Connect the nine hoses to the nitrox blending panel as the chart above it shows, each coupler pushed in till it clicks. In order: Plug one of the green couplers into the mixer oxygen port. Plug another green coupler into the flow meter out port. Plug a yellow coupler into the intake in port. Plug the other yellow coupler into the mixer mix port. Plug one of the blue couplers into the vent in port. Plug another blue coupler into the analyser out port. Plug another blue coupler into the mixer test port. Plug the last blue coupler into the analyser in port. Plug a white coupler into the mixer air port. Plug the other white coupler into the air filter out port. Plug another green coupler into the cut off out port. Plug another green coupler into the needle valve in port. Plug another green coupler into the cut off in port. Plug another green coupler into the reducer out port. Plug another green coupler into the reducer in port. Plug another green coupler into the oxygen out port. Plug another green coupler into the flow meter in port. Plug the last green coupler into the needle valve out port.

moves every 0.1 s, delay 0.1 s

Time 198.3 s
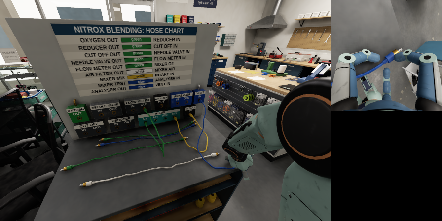C532 R595642345548585522574475437035t500475632i523513632m477513632e550523277 E483532

Rt500504501i496498500m504498500
Rt500504500i496498500m504498500
Ri500500501m504498500
Rt500503500i500500501m504498500
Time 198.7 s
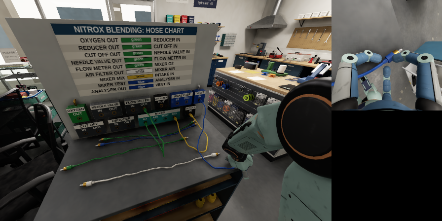C532 R595642345548585522574475437026t500479632i519511632m482510632e550523277 E483532

Rt500503500i500501500m504497500
Rt500504500m504497500
Rt500504500m504497500
Rt500504500i500501501m504498500
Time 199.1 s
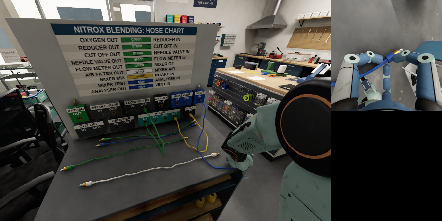C532 R595643345548585522573474437020t500483632i520511632m487507632e550523278 E483532

Rt500504500i501501501m504498500
Rt500498500m504498500
Rm504498500
Rt500503498i496497498m504497496
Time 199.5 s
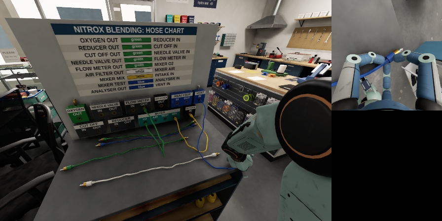C532 R596643345548585522573474437017t500485632i521512632m491505633e550523278 E483532

Rm504498496
hold
hold
R496491498m502498498
R492479496
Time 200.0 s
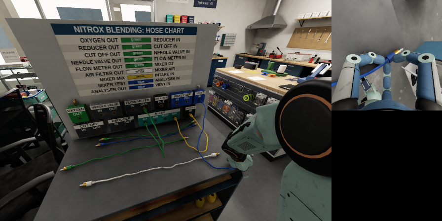C532 R595643345549585521573474437014t500486632i519510630m492505631e550522276 E483532

R486468495500498501500t500503499i497499500m503497498
R482462498500494501500m504497497
R477462509500489501500t500504498i497499499m505496496
R474466522499485501500t500505497i496498498m506495495
